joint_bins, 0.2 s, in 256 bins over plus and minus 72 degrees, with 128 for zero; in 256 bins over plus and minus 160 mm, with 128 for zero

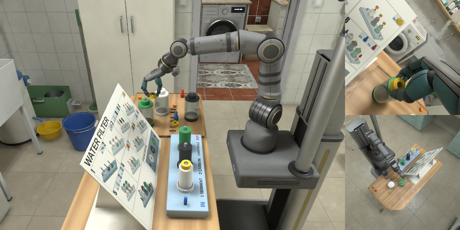R joints -39 1 -48 100 6 43 -9, 510 -42 182, 0 0 -100, 100 -4 0, 22, tips 12 22 105, 20 56 105, 6 57 105. Torso joints 458. Base. Camera 408 883 684, 2 -84 -55, -100 -2 0

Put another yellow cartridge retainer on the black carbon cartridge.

124 120 141 135 109 129 152 23 128 128 128 128 128 128 128 128 128 128 128 128 128
